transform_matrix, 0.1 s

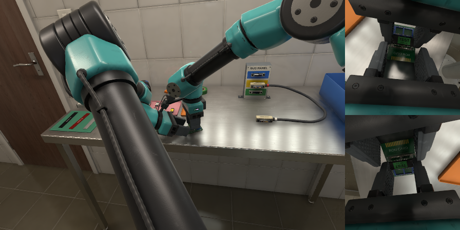R 648 132 33, 0 0 -100, 100 9 0, 36. L 642 172 23, 8 -87 -49, -100 -9 -1, 49. Camera 29 258 473, 84 -7 -53, -14 -99 -10
right matrix: -0.091 0.996 0.004 0.648 0.996 0.091 -0.004 0.132 -0.005 0.003 -1.000 0.033; gripper: 0.036
left matrix: 0.041 -0.996 0.082 0.642 -0.491 -0.092 -0.866 0.172 0.870 -0.005 -0.493 0.023; gripper: 0.049

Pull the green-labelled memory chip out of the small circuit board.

right matrix: -0.090 0.996 0.002 0.648 0.996 0.090 -0.001 0.130 -0.001 0.002 -1.000 0.043; gripper: 0.000
left matrix: 0.041 -0.996 0.083 0.643 -0.498 -0.093 -0.862 0.172 0.866 -0.006 -0.499 0.022; gripper: 0.039
